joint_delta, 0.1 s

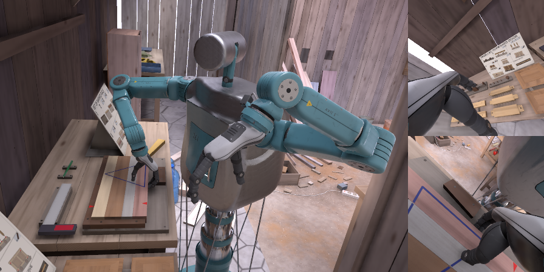R joints 88 50 -116 130 83 -65 -76, 274 -200 57, 32 -15 -94, -85 40 -35, 56, tips 15 12 125, 21 83 125, 4 83 126. L joints 23 104 15 109 101 -82 23, 387 435 445, 0 0 -100, -100 0 0, 96, tips 15 12 123, 21 -106 124, 4 -106 125. Torso joints 373. Base. Camera 726 848 788, -53 -74 -41, -83 54 9

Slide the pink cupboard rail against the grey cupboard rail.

R506500495491506503489486t500500500i501498500m501496499 L496503501499501503500500 B500500500
